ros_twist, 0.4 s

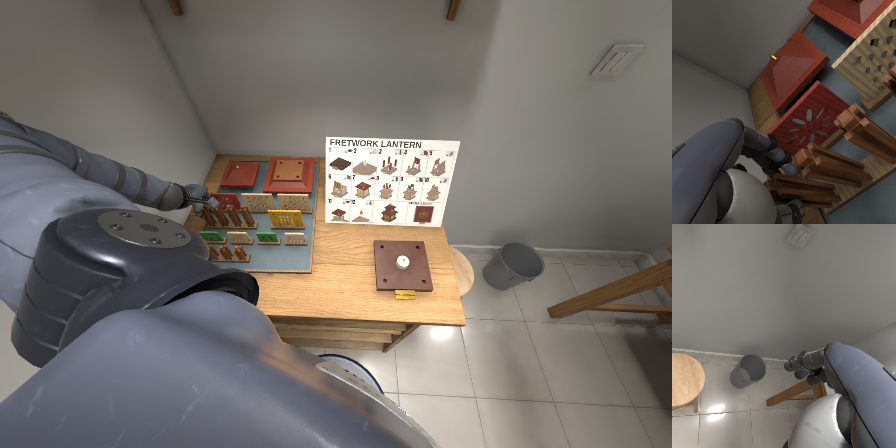R 529 -289 531, 0 0 -100, 100 0 0, 96, tips 15 -12 123, 21 106 124, 4 106 125, -13 107 122, -28 104 102. L 266 688 104, -12 17 -98, -83 -56 0, 20, tips 15 -29 125, 24 -65 125, 6 -64 126, -10 -41 66, -21 -39 60. Base. Head 35 56. Camera 108 41 766, 46 32 -83, 58 -82 0

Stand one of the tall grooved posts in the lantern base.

right_twist: {linear: {x: 0.000, y: 0.000, z: 0.000}, angular: {x: 0.00, y: 0.00, z: 0.00}}
right_gripper: {position: 0.096}
right_thumb: {thumb_x: 0.000, thumb_y: 0.000, thumb_z: 0.000}
right_index: {index_x: 0.000, index_y: 0.000, index_z: 0.000}
right_middle: {middle_x: 0.000, middle_y: 0.000, middle_z: 0.000}
right_ring: {ring_x: 0.000, ring_y: 0.000, ring_z: 0.000}
right_little: {little_x: 0.000, little_y: 0.000, little_z: 0.000}
left_twist: {linear: {x: 0.000, y: 0.000, z: 0.000}, angular: {x: 0.00, y: 0.00, z: 0.00}}
left_gripper: {position: 0.000}
left_thumb: {thumb_x: 0.004, thumb_y: -0.053, thumb_z: -0.013}
left_index: {index_x: -0.003, index_y: 0.035, index_z: -0.005}
left_middle: {middle_x: 0.000, middle_y: 0.036, middle_z: -0.009}
left_ring: {ring_x: -0.001, ring_y: -0.001, ring_z: -0.009}
left_little: {little_x: 0.001, little_y: 0.001, little_z: -0.007}
cmd_vel: {linear: {x: 0.000, y: 0.000}, angular: {z: 0.000}}
head: {pan: 0.00, tilt: 0.00}
